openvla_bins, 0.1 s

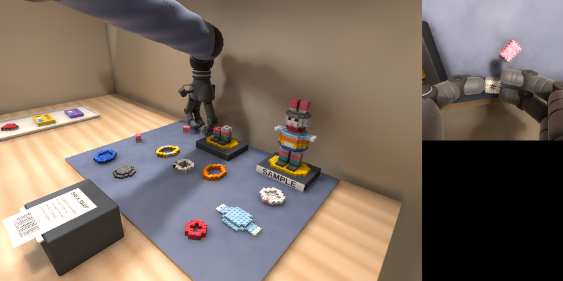R -34 -41 863, -2 91 42, -56 -36 75, 20, tips 0 -22 159, 15 20 160, -15 20 160. Base. Camera 356, 2 -90 -43

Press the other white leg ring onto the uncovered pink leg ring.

128 128 128 128 128 128 18 128 130 128 128 126 128 128 126 128 128 128 128
